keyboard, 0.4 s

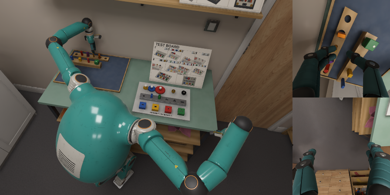R 400 811 314, 0 100 0, 17 0 99, 126, tips 0 -75 146, 12 74 147, -12 74 147. L -384 920 1152, 1 100 -2, 21 -2 -98, 24, tips 0 21 145, 12 -21 147, -12 -20 147. Base. Camera 1824, 4 80 60, 100 -5 0

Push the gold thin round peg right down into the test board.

L> a19 f15 w11 x1
